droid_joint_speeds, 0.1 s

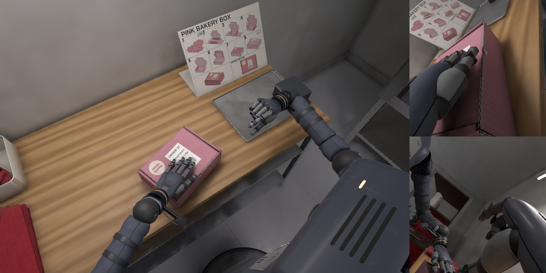R joints 32 33 -18 69 -36 101 93, 475 -190 1020, -19 91 -38, -17 35 92, 56, tips 15 -2 125, 15 95 126, 7 43 74, -10 40 66, -21 39 60. L joints 28 49 -56 114 48 -35 1, 468 95 837, 18 -21 -96, -58 77 -28, 29, tips 56 -104 74, 28 -142 98, 6 -154 101, -16 -144 99, -40 -123 85. Torso joints 713. Base. Camera 117 169 1728, 48 -24 -84, -45 -89 0

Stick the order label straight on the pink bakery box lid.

[-0.02, 0.01, 0.01, 0.03, 0.01, -0.01, 0.00, 0.41, 0.000, 0.000, 0.000, 0.000, 0.000, 0.000, 0.000, 0.000, 0.000, 0.000, 0.000, 0.000, 0.000, 0.000, 0.000, 0.10, 0.00, 0.06, 0.14, 0.02, -0.19, 0.10, 0.77, 0.000, 0.000, 0.000, 0.000, 0.000, 0.000, -0.008, 0.009, 0.006, -0.009, -0.011, -0.016, 0.000, 0.000, 0.000, 0.001, 0.000, 0.000, 0.00]
